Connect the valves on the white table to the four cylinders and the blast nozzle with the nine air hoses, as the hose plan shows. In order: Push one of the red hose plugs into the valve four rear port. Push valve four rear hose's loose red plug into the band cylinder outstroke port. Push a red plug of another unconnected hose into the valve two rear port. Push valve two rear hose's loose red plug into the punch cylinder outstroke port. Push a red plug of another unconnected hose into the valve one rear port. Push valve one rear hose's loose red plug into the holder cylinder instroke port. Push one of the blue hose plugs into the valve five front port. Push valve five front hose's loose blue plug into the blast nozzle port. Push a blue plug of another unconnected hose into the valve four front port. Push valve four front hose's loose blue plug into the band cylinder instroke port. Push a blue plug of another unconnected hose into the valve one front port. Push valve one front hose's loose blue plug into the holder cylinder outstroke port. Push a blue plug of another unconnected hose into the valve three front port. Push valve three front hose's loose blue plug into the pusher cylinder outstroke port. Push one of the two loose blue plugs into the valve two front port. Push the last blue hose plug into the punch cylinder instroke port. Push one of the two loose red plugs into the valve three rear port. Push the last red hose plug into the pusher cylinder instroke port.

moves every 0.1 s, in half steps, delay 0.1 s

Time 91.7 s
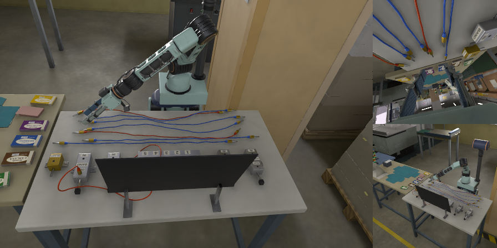C542 R404694462424563482521497402058e526598488

R497528503503494510500e525562456
Re512528482
hold
hold
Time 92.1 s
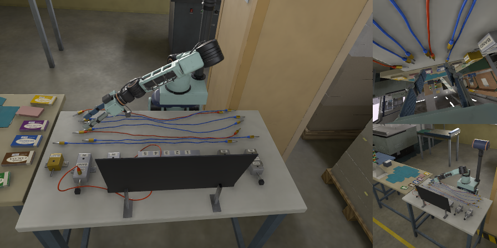C542 R403700462421557479526501403058e533612477

hold
R500502500501500502461
hold
hold
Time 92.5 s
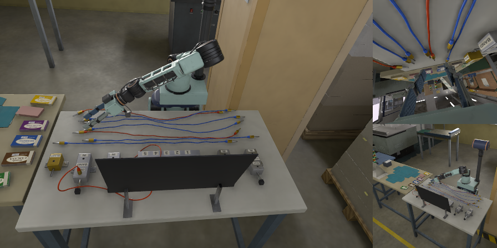C542 R403700463420557479526501403056e533613477

hold
hold
hold
R496502499
